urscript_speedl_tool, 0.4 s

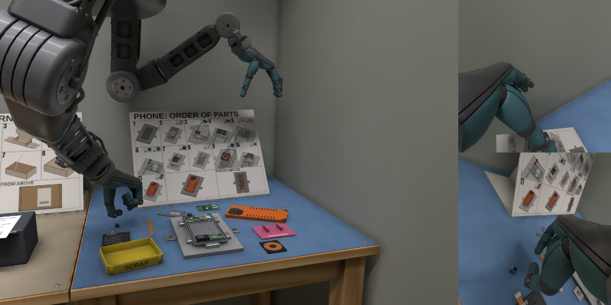R -255 333 851, 6 99 9, 56 -11 82, 9, tips 17 30 106, 18 63 108, 6 45 69, -10 42 61. L 98 40 1106, 0 100 0, -95 0 -30, 96, tips 15 12 123, 21 -106 124, 4 -106 125, -13 -107 122. Base. Camera 368, 0 20 98, 100 -1 0

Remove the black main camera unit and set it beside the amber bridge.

speedl(in_tool([-0.092, 0.070, -0.005, 0.02, 0.08, -0.63]), a=5) # right
rq_move(230) # right
set_thumb([0.000, -0.003, 0.001]) # right
set_index([0.000, 0.003, 0.000]) # right
set_middle([0.000, -0.002, 0.008]) # right
set_ring([0.000, -0.001, 0.008]) # right
speedl(in_tool([0.000, 0.000, 0.000, 0.00, 0.00, 0.00]), a=5) # left
rq_move(0) # left
set_thumb([0.000, 0.000, 0.000]) # left
set_index([0.000, 0.000, 0.000]) # left
set_middle([0.000, 0.000, 0.000]) # left
set_ring([0.000, 0.000, 0.000]) # left
set_base([0.000, 0.000, 0.000])
